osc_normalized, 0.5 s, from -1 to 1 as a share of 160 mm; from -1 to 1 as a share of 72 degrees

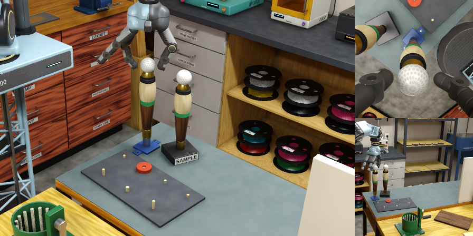R 593 148 1164, 0 0 -100, -79 -62 0, 54, tips 0 -40 176, 30 125 157, 0 37 179, -30 120 161. Base. Camera 1508 -875 1760, -54 69 -49, 77 63 4

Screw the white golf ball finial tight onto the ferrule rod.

[0.000, 0.000, 0.000, 0.000, 0.000, 0.000, 0.44, 0.000, 0.031, 0.000, 0.000, 0.000, 0.000, 0.000, -0.042, -0.006, 0.000, 0.005, -0.006, 0.000, 0.000, 0.000]
